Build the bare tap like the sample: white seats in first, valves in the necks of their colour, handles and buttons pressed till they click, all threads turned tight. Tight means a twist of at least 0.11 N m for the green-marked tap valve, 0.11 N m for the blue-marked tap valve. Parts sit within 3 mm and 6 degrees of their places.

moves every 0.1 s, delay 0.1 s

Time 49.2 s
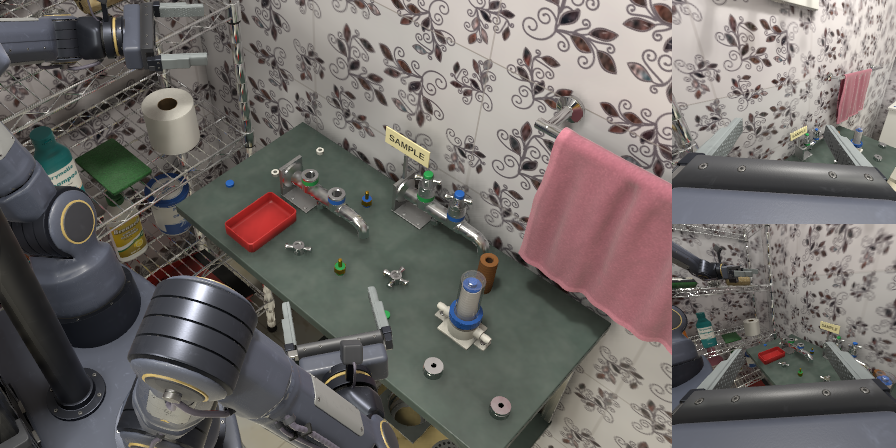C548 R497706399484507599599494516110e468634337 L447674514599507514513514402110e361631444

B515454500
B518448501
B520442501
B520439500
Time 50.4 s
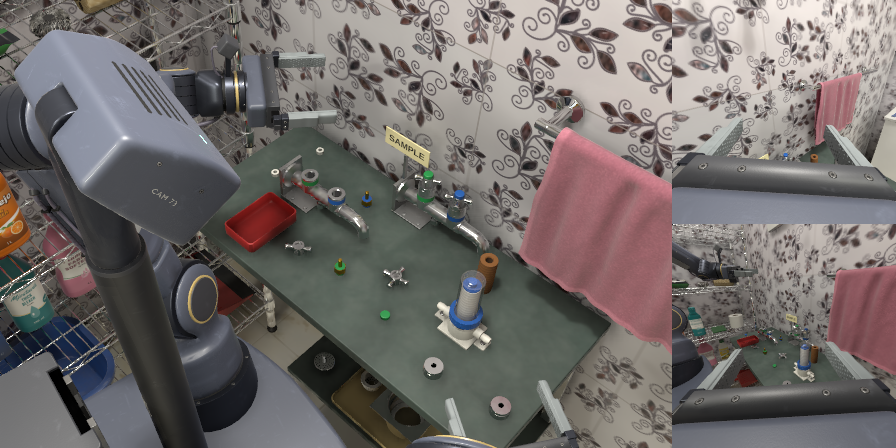C548 R549706362484507598599495516110e519634300 L498674477599507514513515402110e412631407

hold
hold
hold
hold
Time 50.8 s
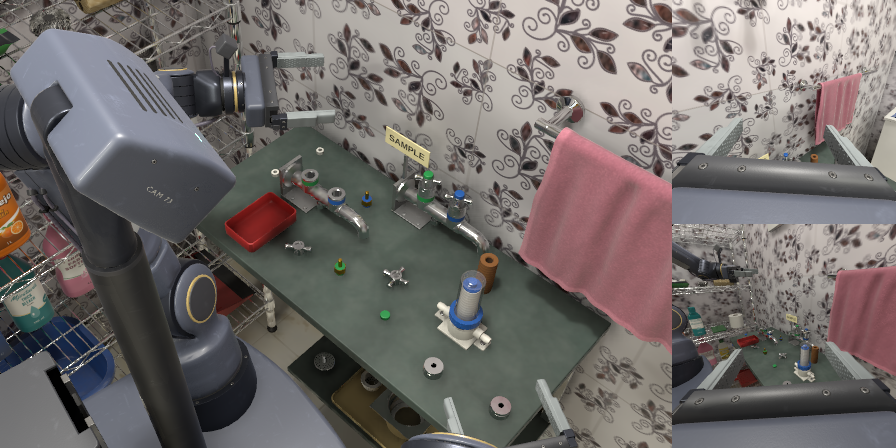C548 R548706362484507598598494516110e519634300 L497674477599507514513515402110e412631407

hold
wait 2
L500501505500499501500
L502503515500496502500
L504506527501493503500
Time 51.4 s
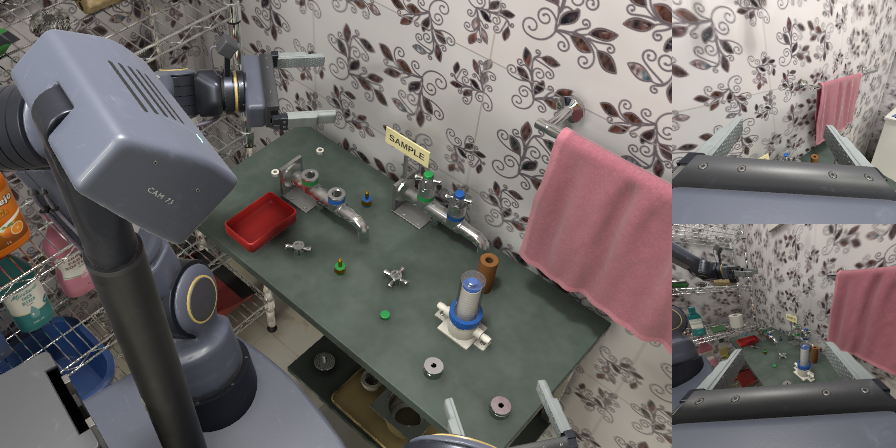C548 R548706362484507598599494516110e519634300 L498674478599508515514515402110e413631407

L506508538501490504500
L507512549500487505500
L506517558500484507500
L505523564499482508500
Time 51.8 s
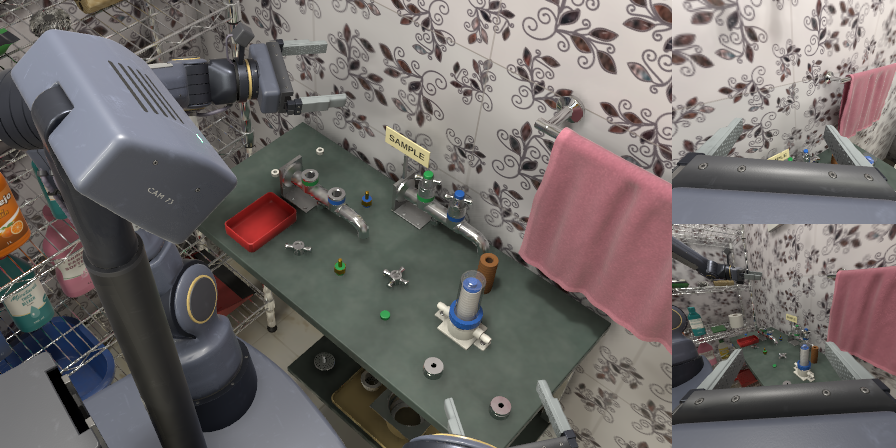C548 R548706362484507598599494516110e519634300 L501678494595513529526517405110e416631416

L503528568498481509500
L501535570496479510500
L497542569493478511500e514515548
L494549562491479511500e510520549
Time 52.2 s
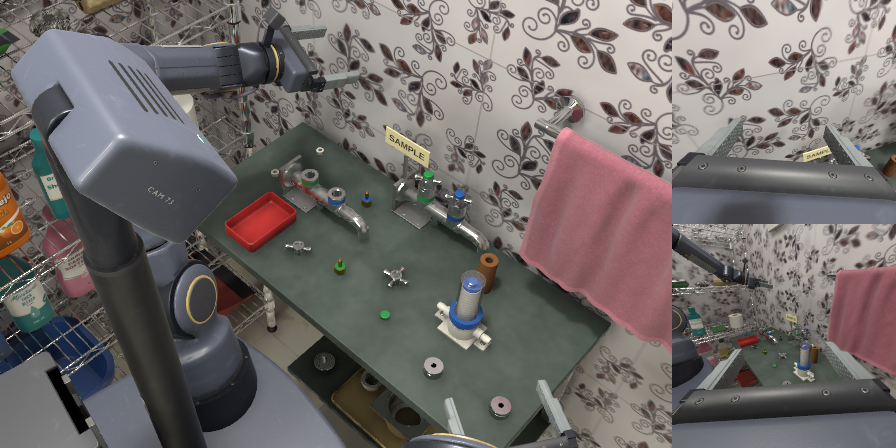C548 R548706362484507598599494516110e519634300 L503691523581527553549519415110e423633434

L488555557488479511500e510524549
L488560547485480511500e510528547
L485564537483481511500e508531544
L485565525482484510500e507532539
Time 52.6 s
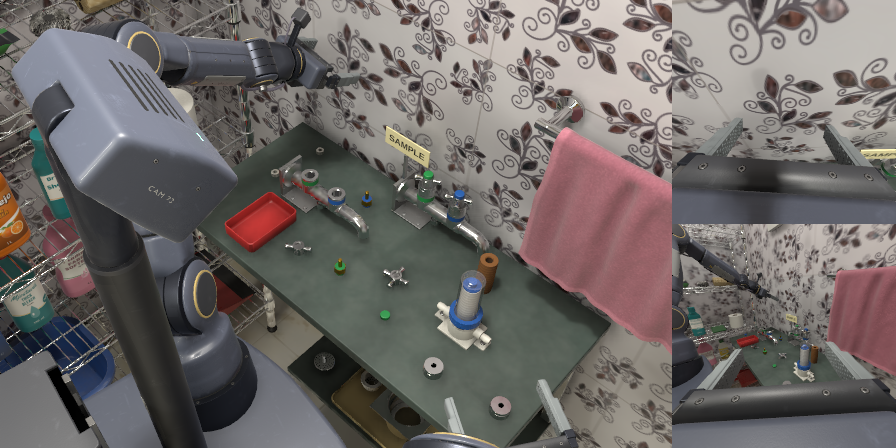C548 R548706363484507598599494516110e519634300 L500714548556549567570516430110e428644455

L485563515481486509500e506533535
L486559505480488507500e504532530
L488554498480490506500e503531526
L491546494483493505500e502528521
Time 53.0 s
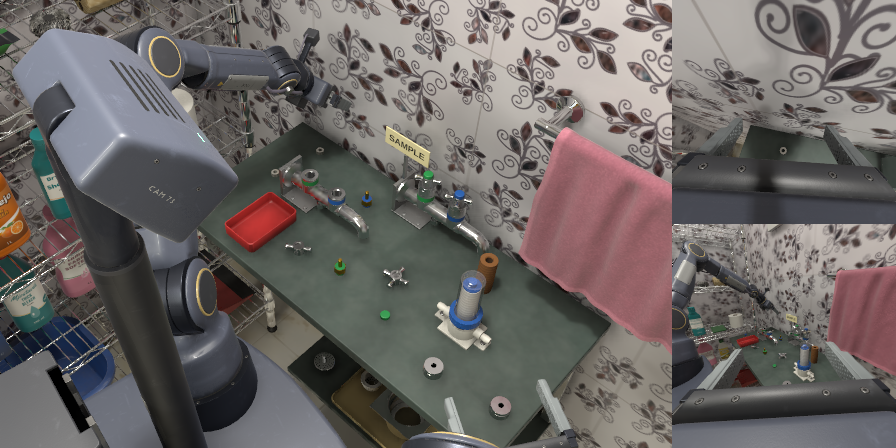C548 R548706363484507598599494516110e519634300 L494742555534574559582508443110e430658471

L493535492486495504500e501523516
L494526491488496503500e500518512
L497517493492497501500
L499508496
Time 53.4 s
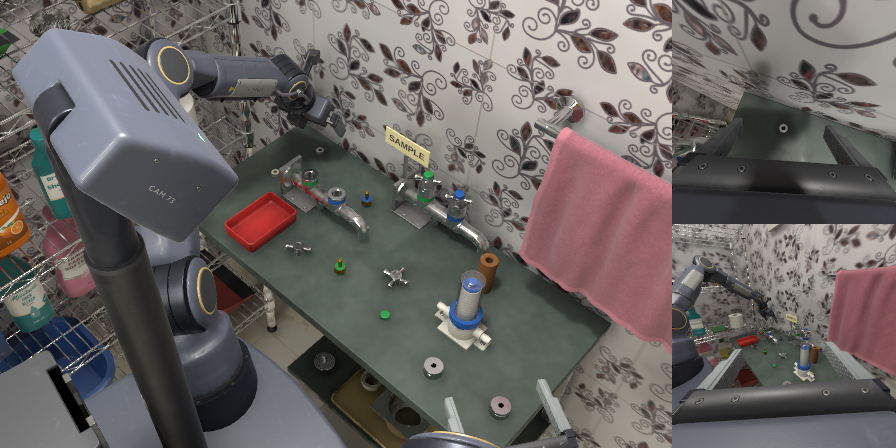C548 R548706363484507598599494516110e519634300 L491759553524587543586501449110e430668478

L500501498499500500500
hold
hold
hold
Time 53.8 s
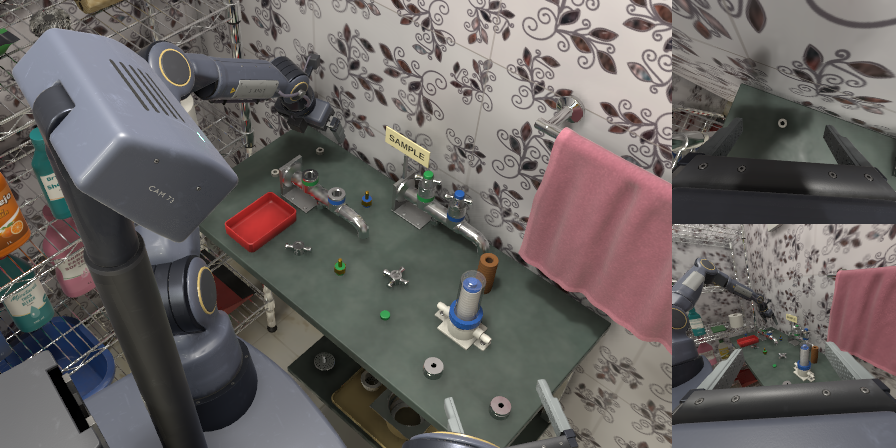C548 R548706363484507598599494516110e519634300 L491761552523589540587500450110e430670479

hold
hold
L499498499
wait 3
L500508500500500500460
L501516502501500500460
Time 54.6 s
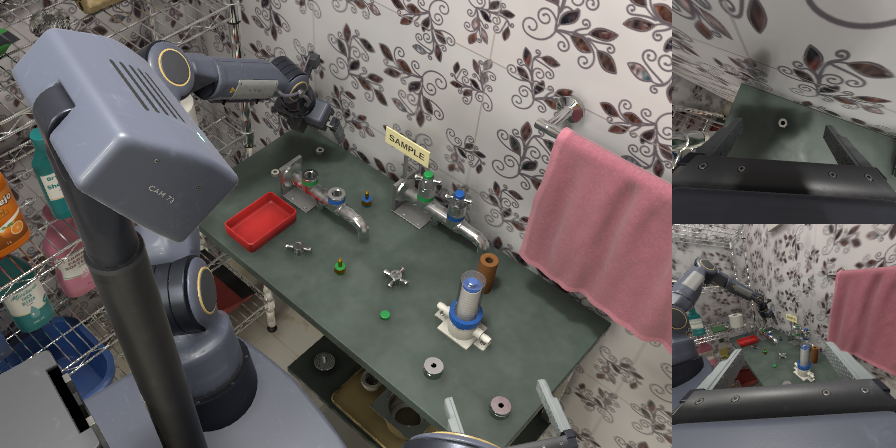C548 R548706363484507598599494516110e519634300 L491761552523589540587500450110e430670479

L501518502501500500460
L501512502500500500460
L500506501500500500460
L500501499500500500460
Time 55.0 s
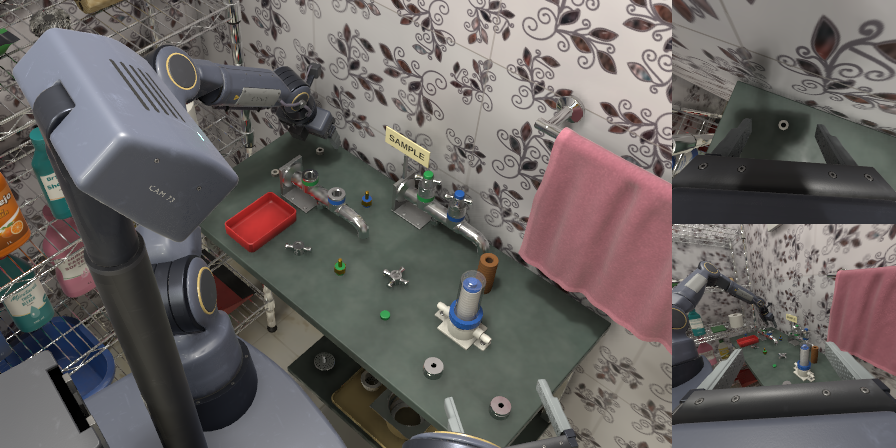C548 R548706363484507598599494516110e519634300 L491768553523589540587500450072e432674482

L500499498500500500466
hold
hold
hold
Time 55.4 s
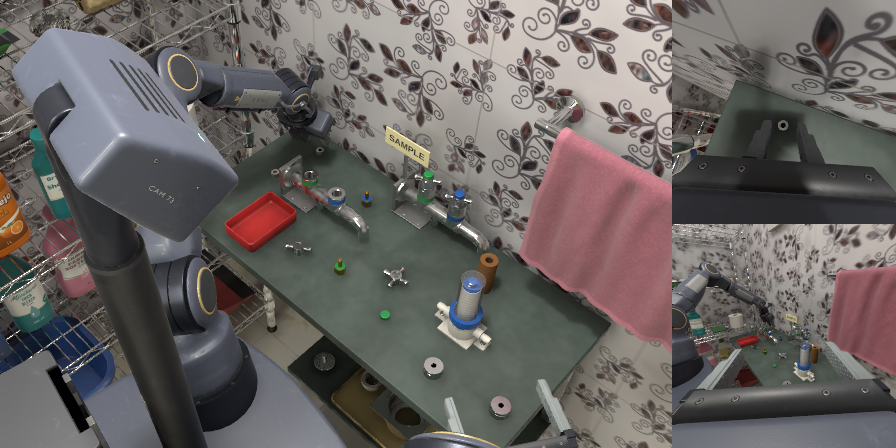C548 R548706363484507598599494516110e519634300 L492768553523589540587500450034e432674482

L500508502
L502517504
L502520503
L501515503
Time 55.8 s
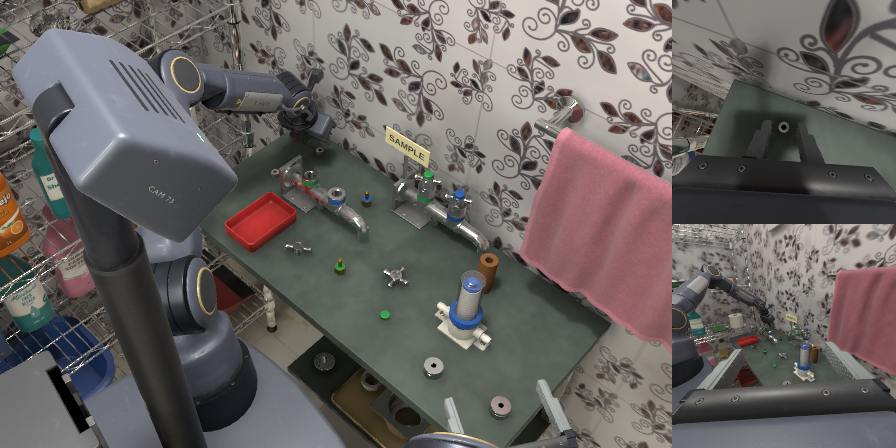C548 R548706363484507598599494516110e519634300 L492772554523589540587500450034e433677483

L500509501
hold
hold
hold
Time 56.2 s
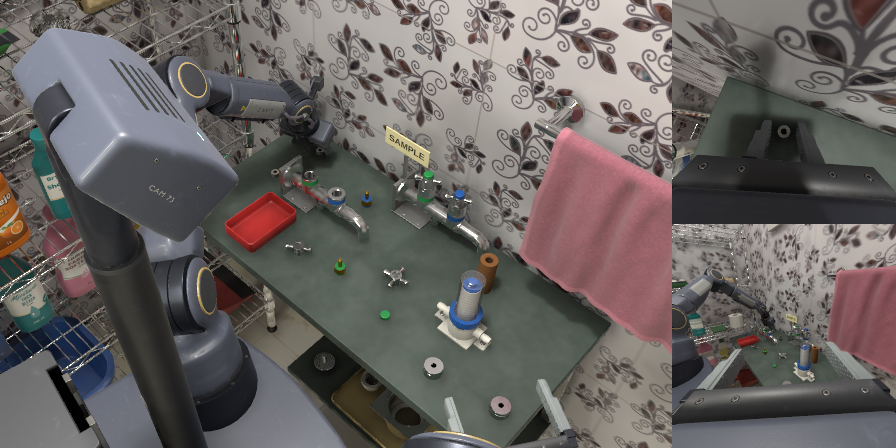C548 R548706363484507598599494516110e519634300 L493777555523589540586500450034e434680485

L500499499500500500481
hold
hold
hold
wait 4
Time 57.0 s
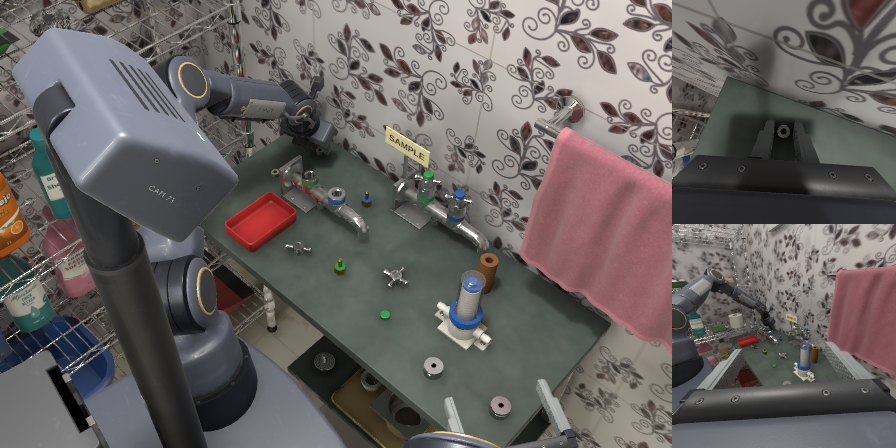C548 R548706363484507598599494516110e519634300 L493777555523589540586500450017e435680485

hold
hold
L500491496
L501477489
L504468476
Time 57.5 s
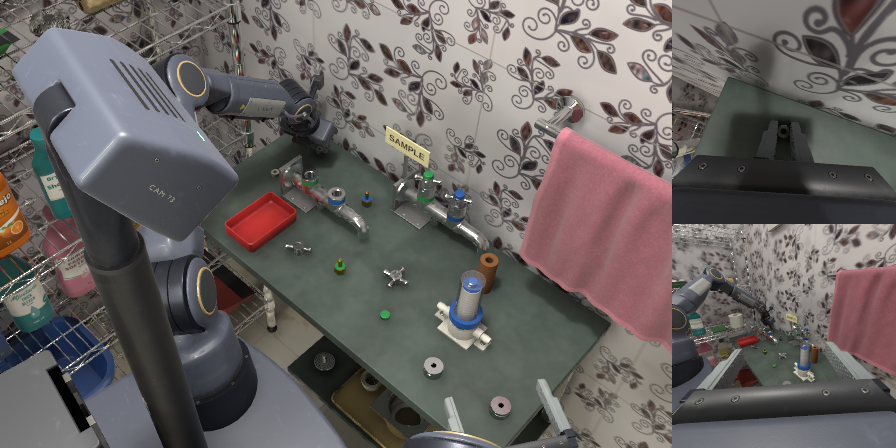C548 R548706363484507598599494516110e519634300 L493775554523589540587500450017e434679484

L507466462500501500500
L508470453500502500500
L508474450500502500500
L508477449500502501500
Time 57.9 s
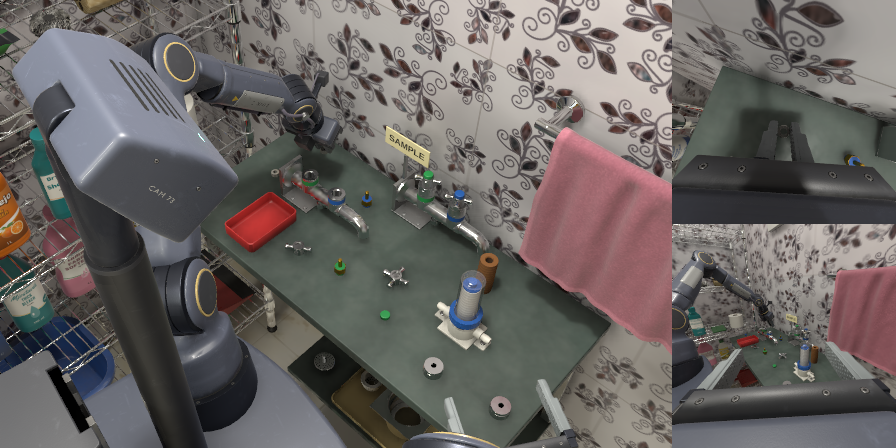C548 R548706363484507598599494516110e519634300 L495761537524588540586500448017e433663475

L509477448
L509479448500501500500
L509481447499502500500
L508489454
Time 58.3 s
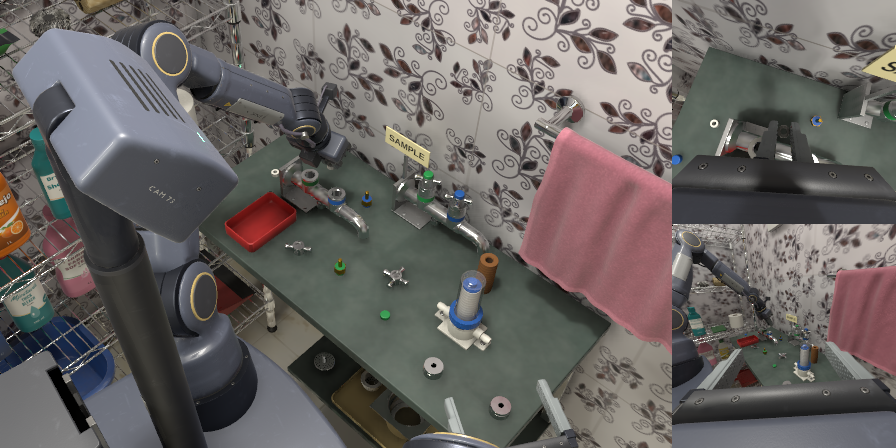C548 R548706363484507598599494516110e519634300 L499752515525588540585501447017e434649463

L506500467500501500500
L503506481500501500500
L501504492
L500501497
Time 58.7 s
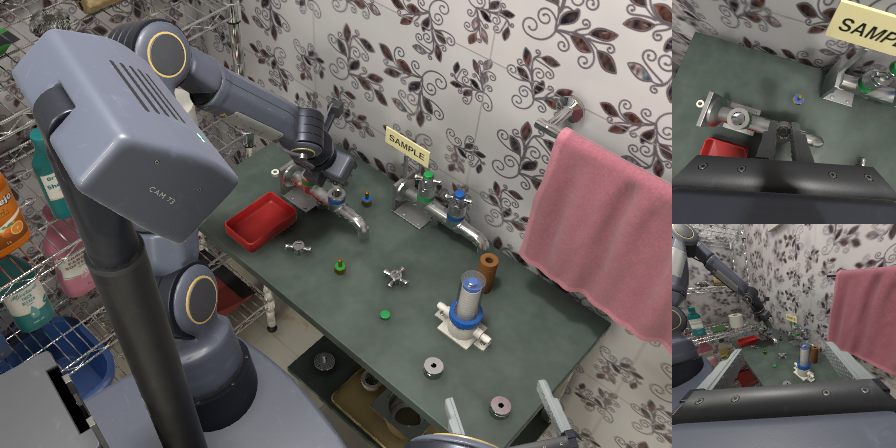C548 R548706363484507598599495516110e519634300 L501751503525588539584501445017e436644457

L499500499
hold
L499502500
L499506500
L500510499
